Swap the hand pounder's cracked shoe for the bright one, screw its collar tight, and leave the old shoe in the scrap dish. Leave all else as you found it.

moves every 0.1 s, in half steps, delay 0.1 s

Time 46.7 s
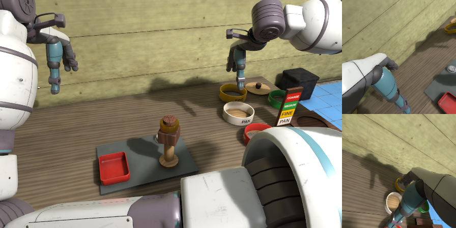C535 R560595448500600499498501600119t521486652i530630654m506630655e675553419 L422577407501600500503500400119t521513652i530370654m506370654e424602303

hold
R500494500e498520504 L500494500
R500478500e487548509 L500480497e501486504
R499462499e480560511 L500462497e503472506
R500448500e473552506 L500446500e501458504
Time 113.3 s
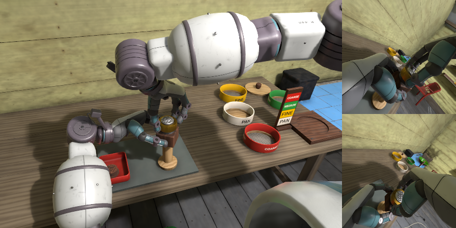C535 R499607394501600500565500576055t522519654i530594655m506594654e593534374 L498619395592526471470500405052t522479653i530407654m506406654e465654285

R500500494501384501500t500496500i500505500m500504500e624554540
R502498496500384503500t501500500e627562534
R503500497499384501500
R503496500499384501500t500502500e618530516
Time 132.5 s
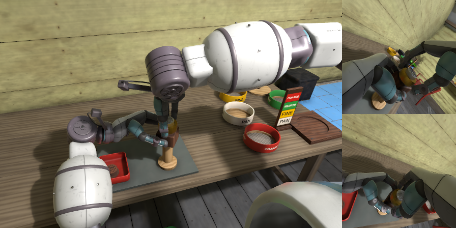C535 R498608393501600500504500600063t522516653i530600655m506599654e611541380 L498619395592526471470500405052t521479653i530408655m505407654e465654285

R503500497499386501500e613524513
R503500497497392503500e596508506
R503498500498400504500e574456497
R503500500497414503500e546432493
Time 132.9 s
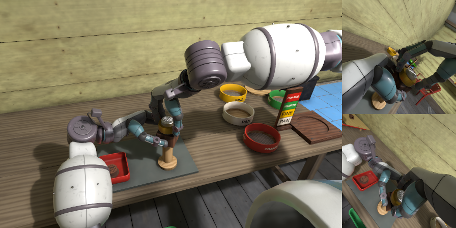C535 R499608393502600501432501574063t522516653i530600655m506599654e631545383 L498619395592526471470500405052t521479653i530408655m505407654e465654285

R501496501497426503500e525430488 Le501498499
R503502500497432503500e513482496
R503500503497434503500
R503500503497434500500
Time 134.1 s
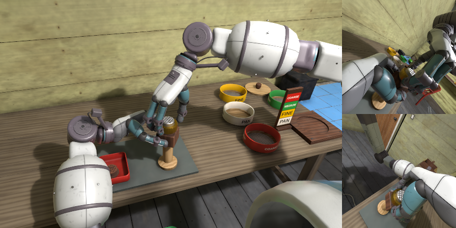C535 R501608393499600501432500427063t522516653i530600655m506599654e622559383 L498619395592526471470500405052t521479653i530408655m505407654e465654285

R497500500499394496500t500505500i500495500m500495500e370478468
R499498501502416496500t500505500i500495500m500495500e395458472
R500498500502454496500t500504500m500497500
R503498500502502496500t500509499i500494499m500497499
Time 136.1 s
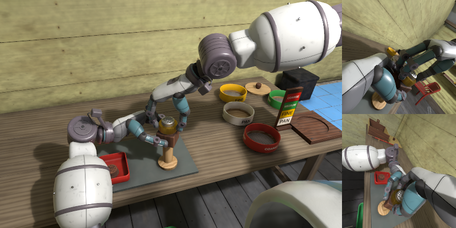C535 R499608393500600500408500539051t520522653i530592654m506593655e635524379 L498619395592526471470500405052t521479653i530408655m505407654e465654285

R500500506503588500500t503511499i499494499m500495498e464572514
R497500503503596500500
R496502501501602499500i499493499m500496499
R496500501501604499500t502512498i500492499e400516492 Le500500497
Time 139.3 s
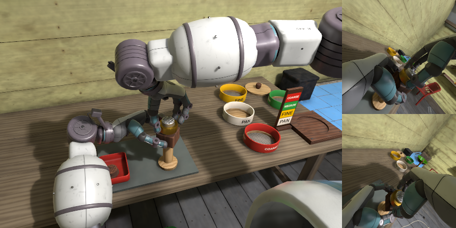C535 R499606394500600500575500566062t519516653i531598654m505599655e591538374 L498619395592526471470500405064t520485653i530401655m506400655e465654285

R507432496500488500500 L491498503
R517430492500476500500e538448503 L479494506t500501500
R537444487500468500500 L463488513
R557462482500464500500e583448513 L448482518
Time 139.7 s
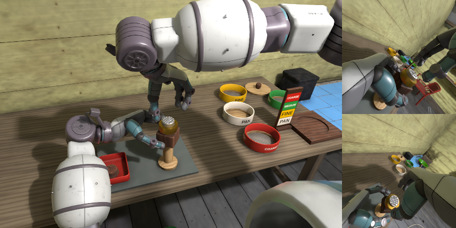C535 R500594394500600500569500572075t521511653i530606654m505606655e595530374 L496619395592526471470500405080t521493653i530392655m505392655e464654286

R570478479500464500500e596440509 L434472523
R573482479500466500500e595442505 L427460524
R564486478499470499500e585450500 L430454521
R553488481499476499500e570448493 L441452516
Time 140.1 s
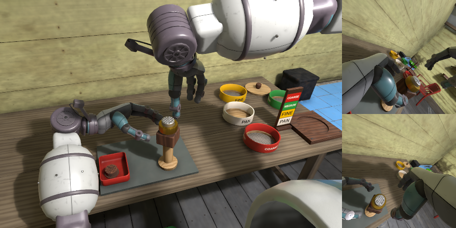C535 R513588390500600501549499587075t521511653i530606654m505606655e612519376 L484613399592525471470500405080t521492653i530392655m505392655e458648292

R542492486499482499500e553454489 L458462514
R529494490499488499500e538474494 L473472509
R517496495497492500500e524492499 L486484505
hold
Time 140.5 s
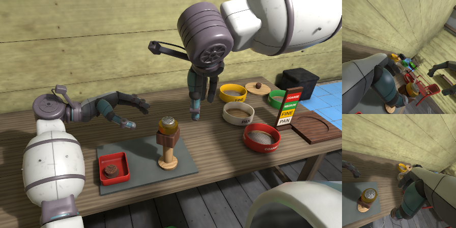C535 R522586386500600501536499593075t521511653i530606654m505606655e624511374 L475605402592526471470500405080t521492653i530392655m506392655e453641297

hold
L500502500
hold
hold
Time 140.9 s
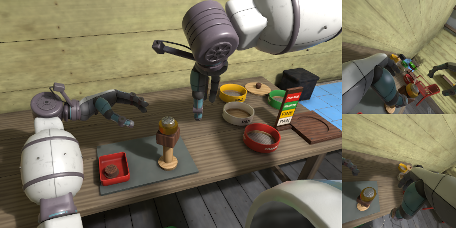C535 R523586386500600500535500594075t521511653i530606654m505606655e625510374 L474605402592526471470500405080t521492653i530392655m506392655e453641298

hold
hold
hold
hold
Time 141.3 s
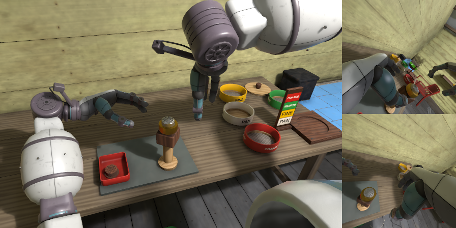C535 R523586386500600500535500594075t521511653i530606654m505606655e625510374 L474605402592526471470500405080t521492653i530392655m506392655e453641298

hold
hold
hold
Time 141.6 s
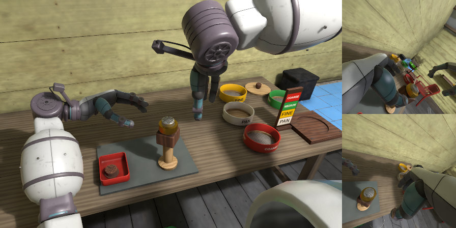C535 R523586386500600500535500594075t521511653i530606654m505606655e625510374 L474605402592526471470500405080t521492653i530392655m506392655e453641298

hold
hold
hold
hold
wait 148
done
